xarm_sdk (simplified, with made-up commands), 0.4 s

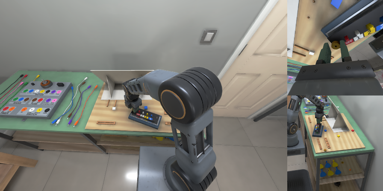R 385 244 96, 0 0 -100, -67 -74 0, 29. Base. Head 2 50. Camera 17 169 661, 64 2 -77, 4 -100 0
arm.set_servo_cartesian([385.5, 244.5, 95.5, 179.9, -0.1, -42.3])
arm.set_gripper_position(259)
base.move(0.0, 0.0, 0.0)
head.move(2.2, 50.2)

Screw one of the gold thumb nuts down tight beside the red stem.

arm.set_servo_cartesian([385.5, 243.9, 85.5, 180.1, 0.3, 4.2])
arm.set_gripper_position(0)
